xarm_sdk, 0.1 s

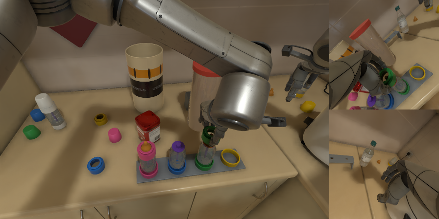R 514 -496 224, 0 0 -100, 70 -71 0, 45, tips 14 20 134, 26 81 136, 7 82 135, -11 44 71. L 421 -195 172, 0 1 -100, -98 18 0, 47, tips 13 -17 134, 27 -81 136, 8 -81 135, -11 -46 60. Base. Head -8 42. Camera 137 -15 546, 73 -10 -67, -14 -99 0
right.set_servo_cartesian([513.8, -496.4, 223.6, -179.8, -0.1, 44.8])
right.set_gripper_position(370)
right.move_thumb(13.6, 20.2, 134.0)
right.move_index(26.1, 81.5, 135.6)
right.move_middle(6.6, 81.7, 135.0)
right.move_ring(-10.9, 43.6, 71.2)
left.set_servo_cartesian([421.3, -195.0, 172.3, 179.8, 0.4, -100.2])
left.set_gripper_position(387)
left.move_thumb(13.1, -17.4, 134.1)
left.move_index(26.7, -81.0, 135.7)
left.move_middle(7.7, -80.6, 135.2)
left.move_ring(-10.7, -46.3, 59.9)
base.move(0.0, 0.0, 0.0)
head.move(-7.9, 42.0)

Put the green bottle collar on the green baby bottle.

right.set_servo_cartesian([513.9, -496.3, 223.6, -179.8, -0.1, 44.8])
right.set_gripper_position(371)
right.move_thumb(13.5, 20.3, 134.0)
right.move_index(26.1, 81.1, 135.3)
right.move_middle(6.6, 81.0, 135.4)
right.move_ring(-10.9, 43.6, 70.6)
left.set_servo_cartesian([420.8, -194.9, 152.3, 179.8, 0.3, -100.2])
left.set_gripper_position(268)
left.move_thumb(15.1, -54.2, 124.0)
left.move_index(24.1, -61.4, 131.6)
left.move_middle(6.9, -63.9, 130.2)
left.move_ring(-10.7, -46.2, 60.2)
head.move(-7.7, 41.9)
